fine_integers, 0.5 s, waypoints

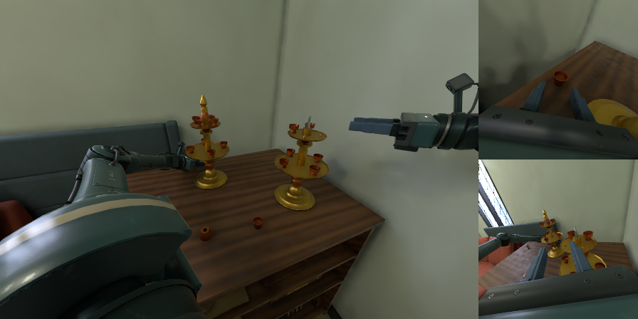R 562 167 341, -13 99 -8, 99 13 0, 44. L 438 774 33, 90 17 -39, 19 -98 -1, 49. Base. Head 49 27. Camera 90 69 443, 59 67 -46, 75 -66 0
56198,16737,34089,-11680,-13249,-10803,4419,43830,77450,3290,-25253,-2339,-16642,4893,0,0,0,8487,4786

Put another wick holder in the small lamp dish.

56197,16742,34087,-11680,-13249,-10802,4419,48678,77894,2359,-25253,-2341,-16649,4893,0,0,-2,8485,4786
